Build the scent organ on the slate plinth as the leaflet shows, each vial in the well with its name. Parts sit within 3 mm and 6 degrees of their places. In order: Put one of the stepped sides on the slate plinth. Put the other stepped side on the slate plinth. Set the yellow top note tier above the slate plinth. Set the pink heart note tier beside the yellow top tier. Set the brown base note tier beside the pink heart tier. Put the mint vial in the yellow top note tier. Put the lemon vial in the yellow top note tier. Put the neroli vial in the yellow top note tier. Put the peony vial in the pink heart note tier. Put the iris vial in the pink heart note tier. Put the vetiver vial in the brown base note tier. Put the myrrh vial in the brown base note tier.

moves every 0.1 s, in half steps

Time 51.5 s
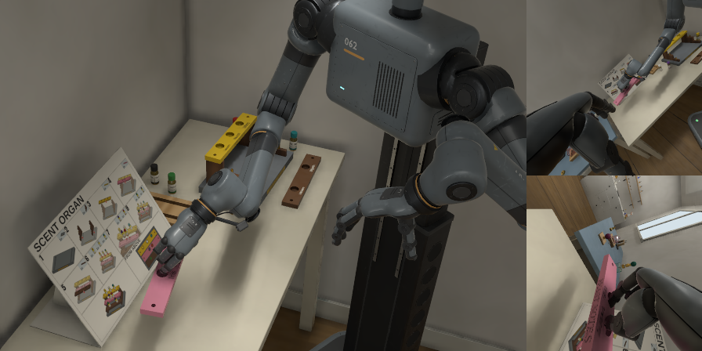C537 R454781538444583507464484408004t516532623i525560625m506545564r486542557e519740640 L555703470500600500587500451096t517513622i529394623m506393625r482393621e641705486

R493398506501490498500e459482526
R491398507500490500500e459480520
R489396506500490500500
R488398508501490498500
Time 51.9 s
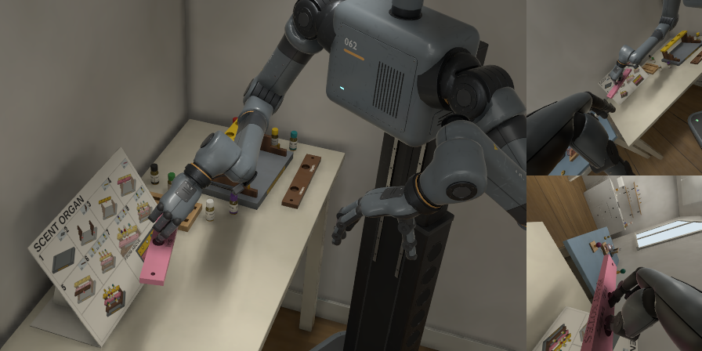C537 R452759539444583503472484405004t516532623i525560625m506545564r486542557e510736645 L554703470500600500587500451096t517513622i529394623m506393625r482393621e641705486

R484398506501492498500
R481398505500492500500
R474400504501490498500
R465404505499492497500
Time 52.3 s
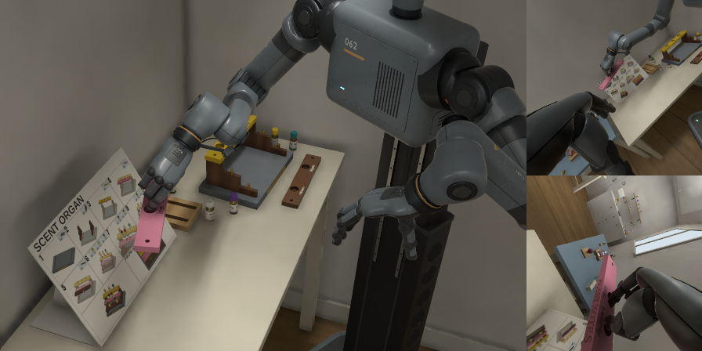C537 R447737540445583499479485403004t516532623i525560625m506545564r486542557e500730646 L555703470500600500587500451096t517513622i529394623m506393625r482393621e641705486

R462404512498492499500
R465410526501492498500
R467422538501494498500
R469444543500496500500
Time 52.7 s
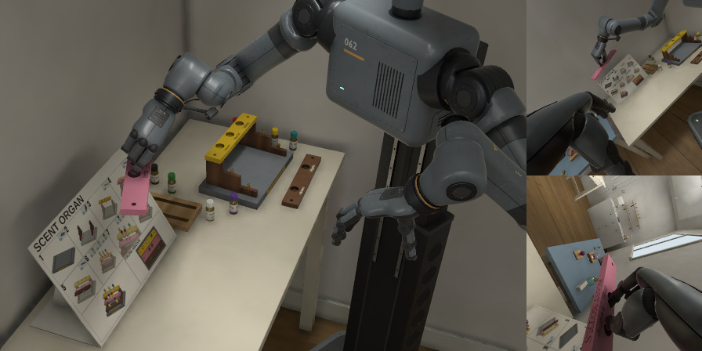C537 R440720545446584496484485403004t516532623i525560625m506545564r486542557e491722647 L554703470500600500587500451096t517513622i529394623m506393625r482393621e641705486

R470470540500496500500
R472486530
R480496516
R491500505
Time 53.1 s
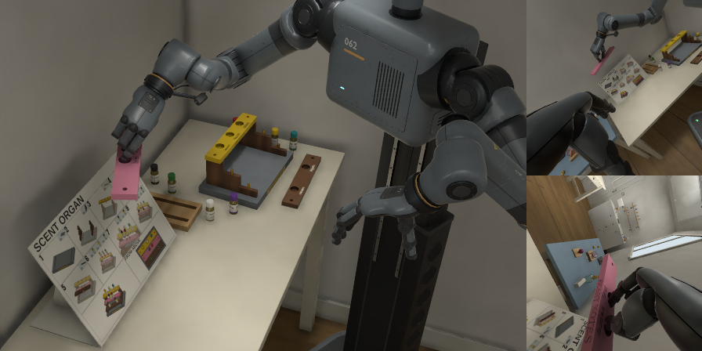C537 R435716552446584495486484402004t516532623i525560625m506545564r486542557e490720652 L554703470500600500587500451096t517513622i529394623m506393625r482393621e641705486

hold
R502498501
hold
B500500497
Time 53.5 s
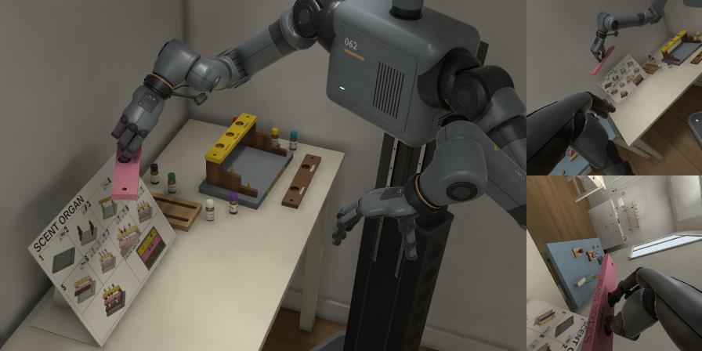C537 R435716552446584495485485402004t516532623i525560625m506545564r486542557e490719652 L555703470500600500587500451096t517513622i529394623m506393625r482393621e641705486

B500500489
B500500477
R499500502 L497500501 B500500465
B500500455
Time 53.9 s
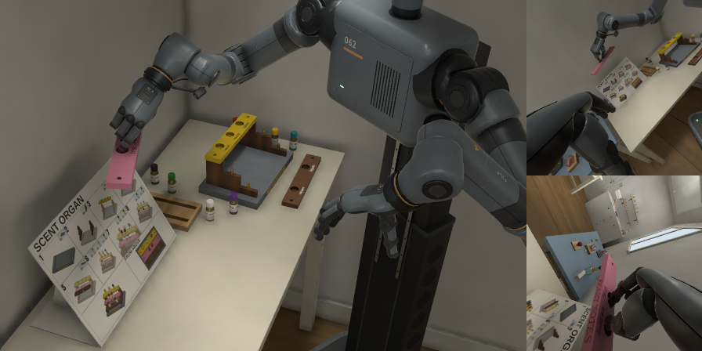C537 R432716563445584499478485404004t516532623i525560625m506545564r486542557e493719658 L545703473500600500583500445096t517513622i529394623m506393625r482393621e634705483

R498500506t503510497 B500500445
L498498504 B500500438
B500500432
L499500502 B500500427
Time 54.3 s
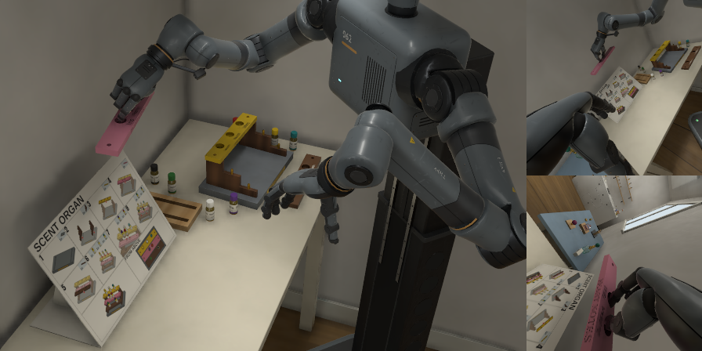C537 R428716590446584508463485409004t516532623i525560625m506545564r486542557e506719674 L525703482500600500573500432096t517513622i529394623m506393625r482393621e613705476

B500500423
R501498503 B500500421
B500500422
B500500424
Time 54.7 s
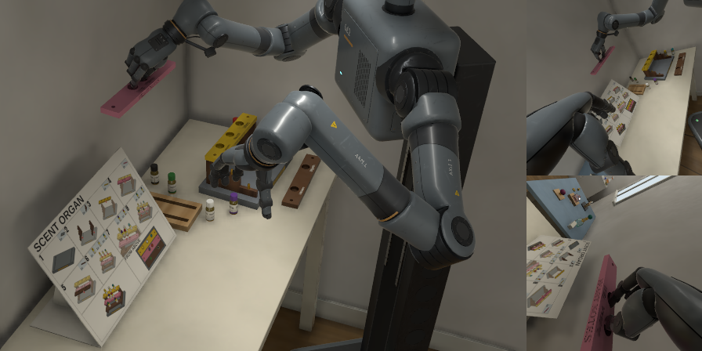C537 R432716632450584522440485421004t516532623i525560625m506545564r486542557e526719691 L497703503500600500553500415096t517513622i529394623m506393625r482393621e584705474

B500500427
B500500433
B500500441
R502500496 B500500450
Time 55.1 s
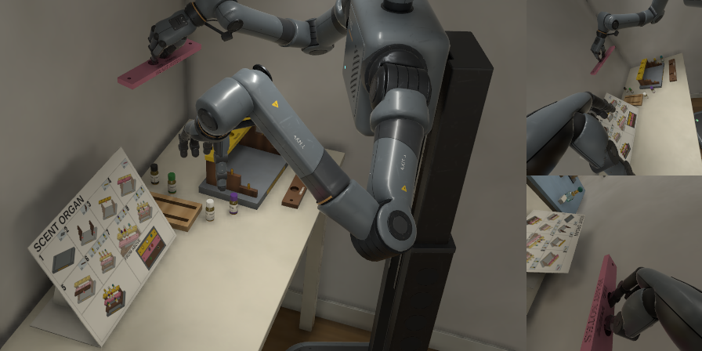C537 R442716663455584531426485435004t516532623i525560625m506545564r486542557e547719702 L481703523500600500535500406096t517513622i529394623m506393625r482393621e559705478

B500500460
R499498497 L502500496 B500500471
R499498497 B500500481
R500498496 L502500496
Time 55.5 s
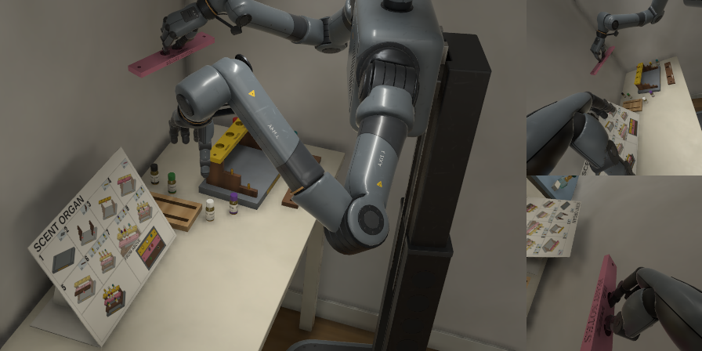C537 R447716674458584534421484441004t516532623i525560625m506545564r486542557e557719706 L475703531500600500528500404096t517513622i529394623m506393625r482393621e547705481

L503500497
hold
L501500498
hold
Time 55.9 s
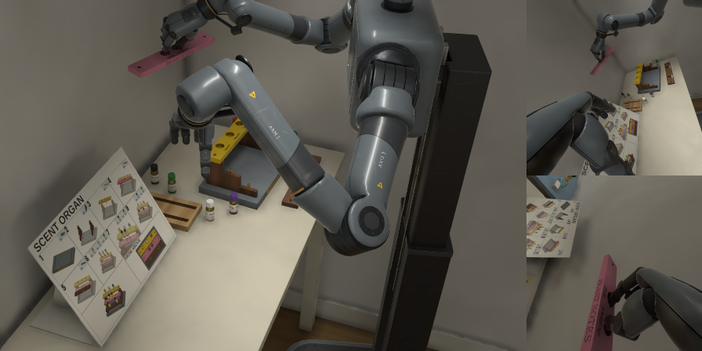C537 R448716673458584535421485441004t516532623i525560625m506545564r486542557e557719706 L475703531500600500528500404096t517513622i529394623m506393625r482393621e547705481

hold
hold
R511500505
R521500511500498500500
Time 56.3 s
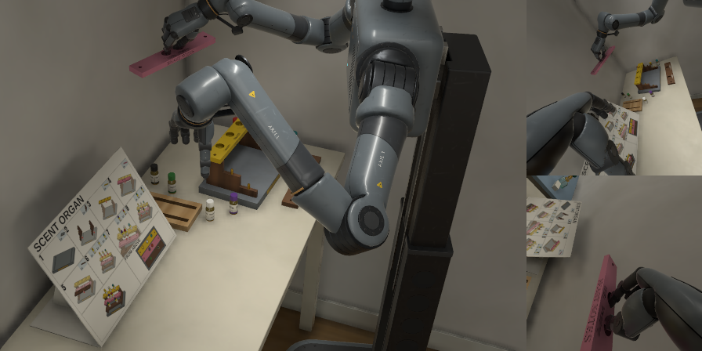C537 R449716674458584535421485440004t516532623i525560625m506545564r486542557e558720706 L475704531500600500528500404096t517513622i529394623m506393625r482393621e548705481

R521502533500496500500
R517508557498494499500
R517520577498492499500
R524532586498490499500
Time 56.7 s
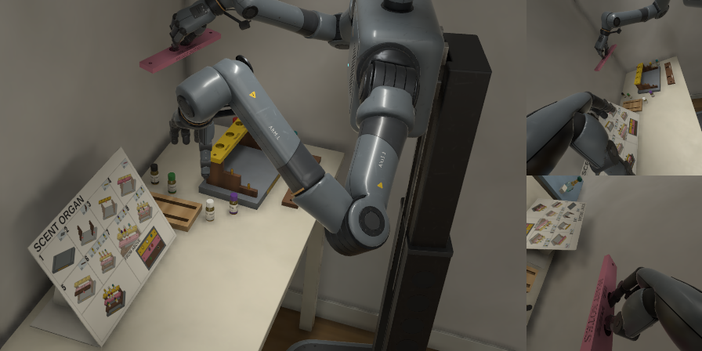C537 R453720687456584532424484436004t516532623i525560625m506545564r486542557e567718709 L475703531500600500528500404096t517513622i529394623m506393625r482393621e548705481

R539542582499490497500
R556548569501490498500e582498500
R565556558500492500500
R569564548498492499500
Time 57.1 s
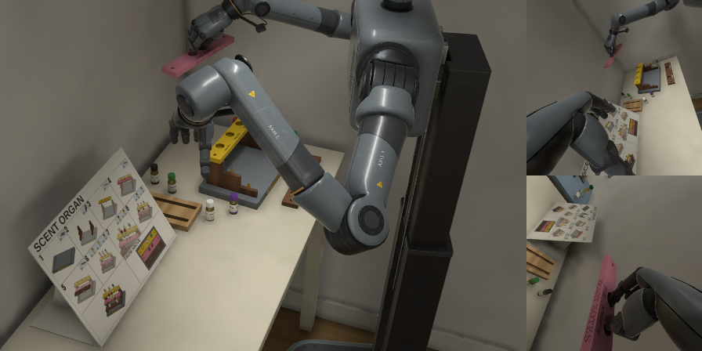C537 R465731702454584528429484431004t516532623i525560625m506545564r486542557e585717710 L475703531500600500528500404096t517513622i529394623m506393625r482393621e548705481

R570570536501490498500
R568574524501490498500
R567576511499492497500
R567580500499492497500
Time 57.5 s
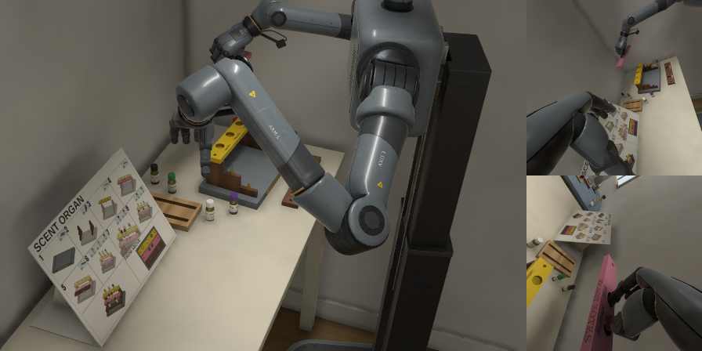C537 R478745706453585525433485427004t516532623i525560625m506545564r486542557e602715706 L475703531500600500528500404096t517513622i529394623m506393625r482393621e548705481

R566580487501490498500t504510497
R565578475501490498500
R563578464499492497500e550502463
R559576458498492499500
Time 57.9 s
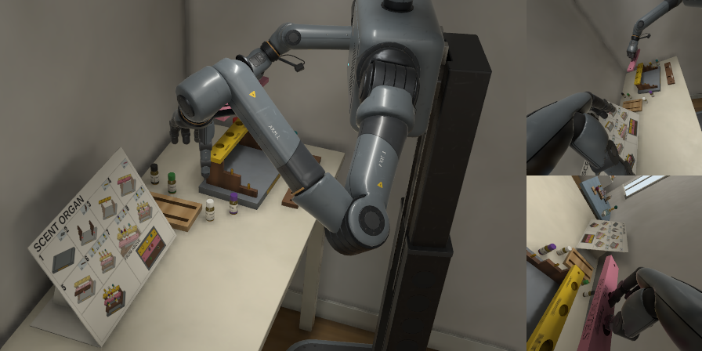C537 R493765700452585522439486422004t517532623i525560625m506545564r486542557e615715699 L475703531500600500528500404096t517513622i529394623m506393625r482393621e548705481

R554576455500492500500
R549580456501494498500
R540586461499492497500
R531588472498492499500
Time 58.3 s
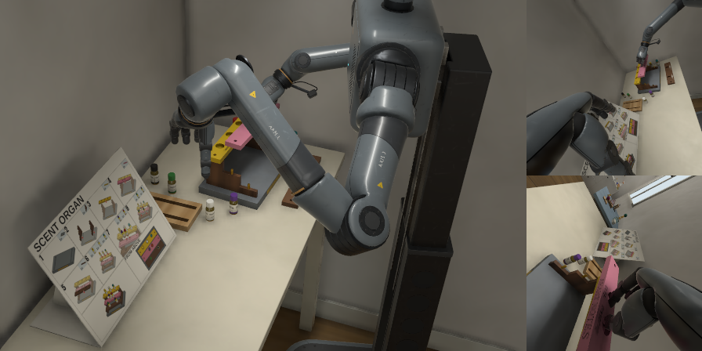C537 R503783691452585519443486419004t518532623i525560625m506545564r486542557e621715693 L476703531500600500528500404096t517513622i529394623m506393625r482393621e547705481

R519584486498494499500e490516493
R508572497500496500500
R502550501501496498500
R502532501
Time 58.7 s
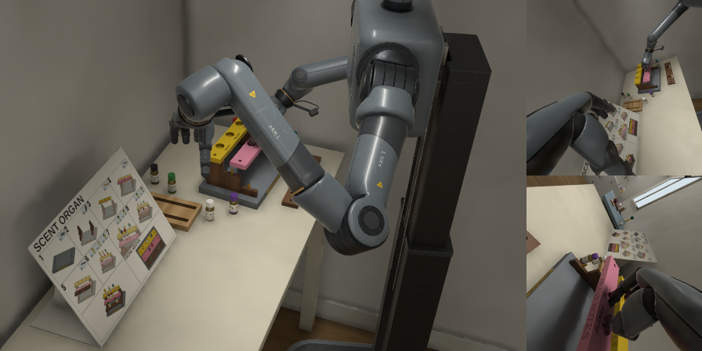C537 R504797691451586518446486417004t518532623i525560625m506545564r486542557e618718692 L475703531500600500528500404096t517513622i529394623m506393625r482393621e547705481

R500514500
R501506498t501510497
hold
hold
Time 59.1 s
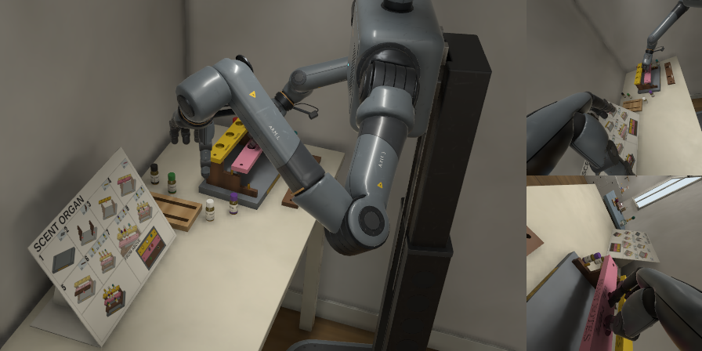C537 R505799690452586518446486417004t516532623i525560625m506545564r486542557e617719692 L475703531500600500528500404096t517513622i529394623m506393625r482393621e547705481

hold
R497500501
R494500504
R491502505
